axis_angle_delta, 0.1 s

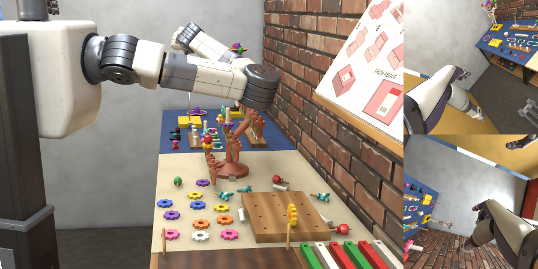R 593 -240 456, 93 -22 -29, 27 95 15, 72, tips 15 -12 123, 16 105 124, 6 44 75, -10 40 66, -21 39 60. L 549 299 587, 0 0 -100, -100 0 0, 96, tips 15 12 123, 21 -106 124, 4 -106 125, -13 -107 122, -28 -104 102. Base. Camera -920 -696 601, 93 26 -28, 27 -96 -1

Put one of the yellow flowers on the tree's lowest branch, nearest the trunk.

right position: -3.1 -2.7 -5.7; rotation: 0.52 0.77 -0.38 28.5; gripper: 7.2; thumb: 0.0 0.0 0.0; index: 0.0 0.0 0.0; middle: 0.0 -0.1 0.0; ring: 0.0 0.0 0.0; little: -0.1 0.0 0.1
left position: 0.0 0.0 0.0
base: 0.0 0.0 0.0
